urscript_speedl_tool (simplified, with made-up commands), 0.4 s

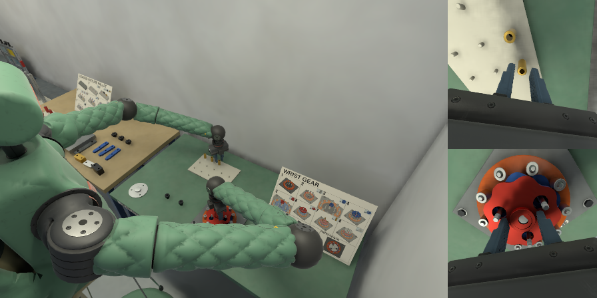R -58 1089 736, 0 100 0, 41 0 -91, 48. L -60 1107 1135, 0 100 0, 91 0 42, 26. Base. Camera 1159, -2 67 74, 100 3 0

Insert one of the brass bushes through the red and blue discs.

right: speedl(in_tool([-0.002, 0.000, -0.002, 0.00, 0.00, 0.00]), a=5)
right: rq_move(145)
left: speedl(in_tool([0.000, -0.001, 0.007, 0.00, 0.00, 0.01]), a=5)
left: rq_move(195)
set_base([0.000, 0.000, 0.000])
